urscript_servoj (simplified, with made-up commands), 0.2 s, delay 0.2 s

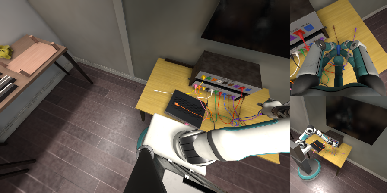R joints 53 28 111 86 15 41, 504 -476 1002, 58 -33 -75, -81 -20 -54, 20, tips 0 -23 147, 22 -7 147, 9 7 144, 12 -17 93, -9 -6 143. Torso joints 714. Base. Camera -3 208 1638, 39 16 -91, 37 -93 0
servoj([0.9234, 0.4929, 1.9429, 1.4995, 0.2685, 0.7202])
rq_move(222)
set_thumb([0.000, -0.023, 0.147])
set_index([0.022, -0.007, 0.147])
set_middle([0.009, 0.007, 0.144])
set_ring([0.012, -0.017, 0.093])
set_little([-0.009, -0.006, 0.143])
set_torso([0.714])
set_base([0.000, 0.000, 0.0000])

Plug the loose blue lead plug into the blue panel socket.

servoj([0.9083, 0.5872, 1.8381, 1.4152, 0.4920, 0.5673])
rq_move(246)
set_index([0.021, -0.006, 0.146])
set_middle([-0.003, -0.003, 0.135])
set_ring([0.012, -0.017, 0.094])
set_little([0.004, 0.002, 0.133])
set_base([0.000, 0.000, -0.0001])
